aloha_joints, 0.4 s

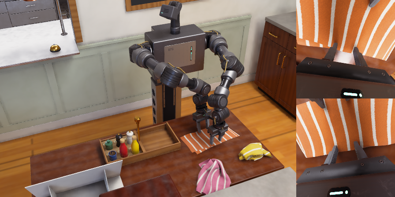R joints 95 -8 -122 99 -58 -13 7, 468 18 19, 23 4 -97, 15 -99 0, 50. L joints 93 -7 -128 58 -58 26 -11, 588 37 20, -8 -1 -100, -16 99 0, 50. Torso joints 762. Base. Camera 1743 -709 1272, -78 24 -57, 32 95 -4
[1.618, -0.127, -2.238, 1.015, -1.015, 0.454, -0.184, 0.46, 1.667, -0.135, -2.132, 1.733, -1.014, -0.224, 0.127, 0.46, 0.762, 0.000, 0.000, 0.000]

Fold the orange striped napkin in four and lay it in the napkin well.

[1.605, -0.131, -2.243, 1.004, -1.010, 0.451, -0.186, 0.46, 1.655, -0.136, -2.138, 1.720, -1.008, -0.228, 0.117, 0.46, 0.762, 0.000, 0.000, 0.000]
